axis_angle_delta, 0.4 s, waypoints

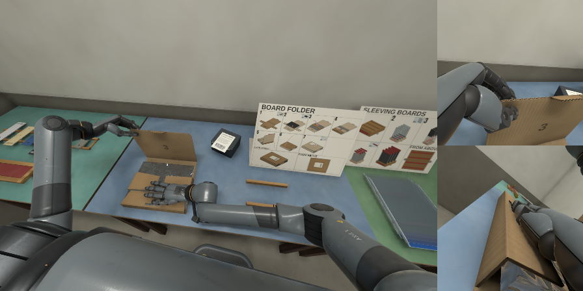R 300 275 772, -2 43 -90, 0 90 43, 27, tips 53 104 74, 33 143 97, 6 153 101, -22 144 97. L 464 431 999, 15 -74 -65, -99 -14 -7, 0, tips 18 -43 121, 25 -58 123, 6 -57 126, -14 -61 120. Base. Head 12 50. Camera 124 13 1421, 63 14 -77, 21 -98 0

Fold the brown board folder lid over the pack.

right position: 0.2 -0.5 -2.0; rotation: -0.99 -0.15 -0.09 3.7; gripper: 1.2; thumb: 0.0 0.0 0.1; index: -0.1 -1.0 0.9; middle: 0.0 -0.6 0.7; ring: 0.1 -0.4 0.5
left position: -7.1 -0.2 -0.6; rotation: -0.12 -0.92 -0.36 17.7; thumb: 0.1 -1.5 -0.6; index: 0.0 0.6 -0.2; middle: 0.0 1.1 -0.5; ring: 0.0 0.1 0.0
head: -0.1 0.0
